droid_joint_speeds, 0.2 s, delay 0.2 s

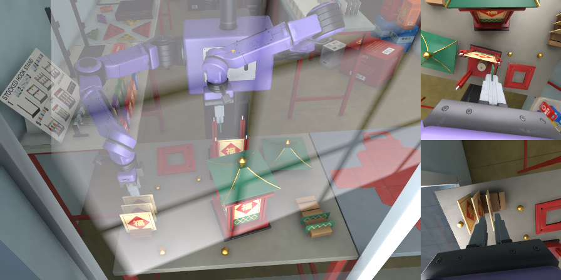R joints 101 60 72 92 -55 -98 -32, 537 -345 153, -1 0 -100, -100 -3 1, 20. L joints 131 9 73 111 -33 -84 -62, 334 -54 266, 6 2 -100, 6 -100 -2, 2. Torso joints 774. Base. Camera 1175 -92 971, -72 0 -69, 4 100 -4

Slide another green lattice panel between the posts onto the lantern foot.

[0.00, 0.00, 0.00, -0.01, 0.00, 0.00, -0.02, 0.79, -0.01, -0.02, -0.02, 0.01, -0.04, 0.04, 0.01, 1.00, 0.000, 0.000, 0.000, 0.00]
